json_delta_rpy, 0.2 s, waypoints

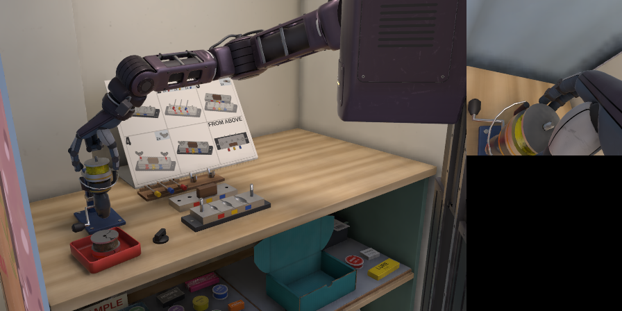R 597 -69 139, 0 0 -100, 98 18 0, 63, tips 13 1 105, 20 77 106, 6 77 106, -9 34 53, -18 33 47. Base. Camera 127 683 422, 22 -93 -31, -97 -23 -3

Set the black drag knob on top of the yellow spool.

{"arm": {"position": {"x": 0.0, "y": -0.1, "z": 0.0}, "grip": 0.77, "thumb": {"thumb_x": 0.0, "thumb_y": 0.5, "thumb_z": 0.0}, "index": {"index_x": -0.1, "index_y": 1.0, "index_z": -0.1}, "middle": {"middle_x": -0.1, "middle_y": 1.0, "middle_z": 0.0}, "ring": {"ring_x": 0.0, "ring_y": -0.1, "ring_z": 2.4}, "little": {"little_x": 0.1, "little_y": -0.2, "little_z": 1.7}}, "base": {"forward": 0.1, "left": 0.0, "turn_left": 0.0}}
